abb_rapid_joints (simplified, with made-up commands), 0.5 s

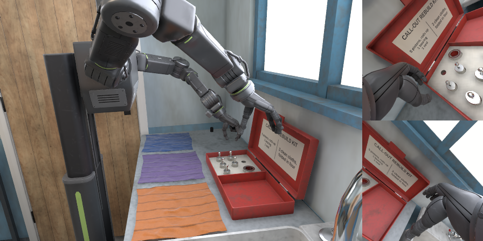R joints -33 120 18 124 61 -40 71, 485 -298 284, 0 0 -100, 100 0 0, 81, tips 13 -10 103, 18 89 104, 3 90 105, -11 90 102, -24 88 86. L joints 80 38 -114 102 33 -43 73, 530 95 111, 2 -1 -100, -92 39 -3, 29, tips 12 -19 104, 20 -61 105, 5 -60 105, -8 -34 56, -18 -33 50. Torso joints 817. Base. Camera 218 -916 514, 8 96 -28, 99 -10 -5
T_ROB_R: MoveAbsJ [-33.1,120.0,17.9,124.4,61.1,-40.4,71.5], v10, fine, tool0;
T_ROB_R: g_MoveTo 80.6;
T_ROB_R: Set_thumb [12.5,-10.4,103.3];
T_ROB_R: Set_index [17.8,89.0,104.3];
T_ROB_R: Set_middle [3.3,89.6,105.3];
T_ROB_R: Set_ring [-10.6,89.9,102.2];
T_ROB_R: Set_little [-23.7,87.8,85.8];
T_ROB_L: MoveAbsJ [80.4,37.9,-113.6,102.4,32.9,-43.0,73.1], v10, fine, tool0;
T_ROB_L: g_MoveTo 28.7;
T_ROB_L: Set_thumb [12.5,-19.3,104.1];
T_ROB_L: Set_index [20.2,-60.8,105.1];
T_ROB_L: Set_middle [5.4,-60.5,104.8];
T_ROB_L: Set_ring [-8.3,-33.8,55.5];
T_ROB_L: Set_little [-18.3,-32.9,50.0];
Set_torso [817.5];
Set_base [0.0,0.0,0.0];

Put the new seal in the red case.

T_ROB_R: MoveAbsJ [-33.2,120.1,17.9,124.4,61.1,-40.4,71.5], v10, fine, tool0;
T_ROB_L: MoveAbsJ [81.7,55.4,-116.0,107.5,29.7,-39.1,74.0], v300, fine, tool0;
T_ROB_L: g_MoveTo 31.9;
T_ROB_L: Set_thumb [12.1,-16.9,104.4];
T_ROB_L: Set_index [20.6,-61.7,105.4];
T_ROB_L: Set_middle [5.4,-61.4,104.9];
T_ROB_L: Set_ring [-8.3,-33.8,55.9];
T_ROB_L: Set_little [-18.2,-32.9,50.4];
